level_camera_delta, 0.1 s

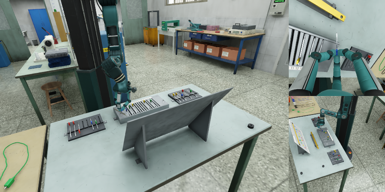R -158 465 729, -14 95 -28, -92 -23 -31, 2, tips 0 -10 152, 8 5 152, -7 4 151. Base. Camera 1375, -3 48 88, 100 6 0

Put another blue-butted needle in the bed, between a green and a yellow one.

R533501544517532485498t501508496i492492495m506497496 B500500500
